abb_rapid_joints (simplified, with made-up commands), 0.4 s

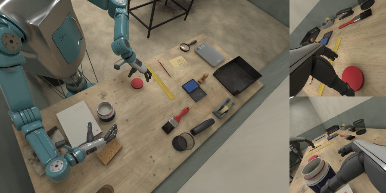R joints 11 36 31 76 99 -92 -3, 415 -401 90, -8 92 -39, 100 9 0, 96, tips 15 -12 123, 21 106 124, 4 106 125. L joints 82 -2 -89 76 40 -82 81, 535 -82 82, 0 0 -100, -100 0 0, 96, tips 15 10 124, 21 -103 125, 4 -103 125. Torso joints 356. Camera 554 -535 723, 5 46 -88, 98 15 13
T_ROB_R: MoveAbsJ [11.2,36.2,30.7,76.5,99.1,-92.5,-3.4], v10, fine, tool0;
T_ROB_R: g_MoveTo 96.0;
T_ROB_R: Set_thumb [15.1,-12.1,123.0];
T_ROB_R: Set_index [21.2,105.7,124.2];
T_ROB_R: Set_middle [4.1,106.4,125.3];
T_ROB_L: MoveAbsJ [82.2,-2.4,-88.5,75.7,40.2,-81.9,81.2], v10, fine, tool0;
T_ROB_L: g_MoveTo 96.0;
T_ROB_L: Set_thumb [15.4,9.9,123.7];
T_ROB_L: Set_index [21.1,-102.9,125.1];
T_ROB_L: Set_middle [4.1,-103.5,125.3];
Set_torso [356.3];

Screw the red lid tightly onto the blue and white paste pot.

T_ROB_R: MoveAbsJ [6.5,30.2,29.6,84.3,96.6,-88.2,-2.6], v150, fine, tool0;
T_ROB_R: Set_thumb [15.0,-12.0,123.1];
T_ROB_R: Set_index [21.2,105.6,124.3];
T_ROB_R: Set_middle [4.0,106.3,125.3];
T_ROB_L: MoveAbsJ [78.7,-2.0,-92.5,75.2,37.2,-78.3,84.3], v150, fine, tool0;
T_ROB_L: g_MoveTo 92.2;
T_ROB_L: Set_thumb [15.4,6.5,124.0];
T_ROB_L: Set_index [21.2,-100.6,125.2];
T_ROB_L: Set_middle [4.1,-100.8,125.2];
